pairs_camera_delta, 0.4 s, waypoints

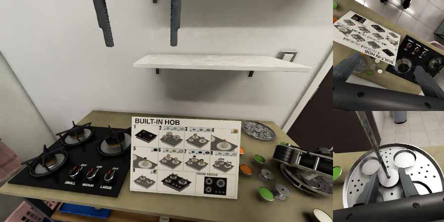R 604 247 520, 83 42 36, 10 52 -85, 39. L -46 -136 234, 0 85 53, -99 7 -12, 110. Base. Camera 542, 0 -85 -53

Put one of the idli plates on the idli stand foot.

R: position x=+0 y=+4 z=+3 rotation rx=+0.0 ry=+0.4 rz=+0.3 grip=+11 | L: position x=+0 y=+0 z=+0 | base forward=+0 left=+0 turn_left=+0.0
